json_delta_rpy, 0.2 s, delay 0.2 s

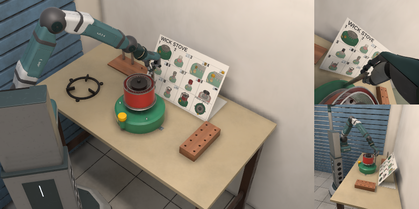R 251 -561 234, 1 -4 -100, 30 -95 4, 0, tips 6 38 124, 25 55 125, 7 45 70. Base. Camera -1178 -327 1427, 70 -13 -70, -18 -98 0

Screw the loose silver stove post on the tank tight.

{"arm": {"thumb": {"thumb_x": 1.9, "thumb_y": 1.3, "thumb_z": -2.0}, "index": {"index_x": -1.5, "index_y": 1.0, "index_z": 0.3}}}
